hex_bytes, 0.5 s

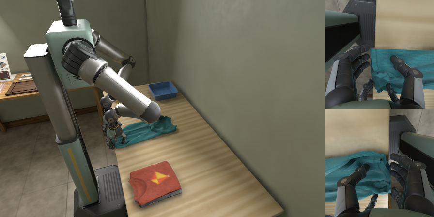R -292 877 867, -1 100 7, -94 2 -34, 48, tips 0 -34 145, 23 32 146, 0 32 147, -23 32 147. L -346 878 987, 4 100 -5, 94 -2 35, 49, tips 0 34 145, 23 -32 146, 0 -32 147, -23 -32 146. Base. Camera 897, 0 57 82, 100 0 0

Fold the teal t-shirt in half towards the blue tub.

8018068267EC80A8049B08007F17FF80080080080080080080080080080380182D8078057FE9B7800800800800800800800800800800800800800800800
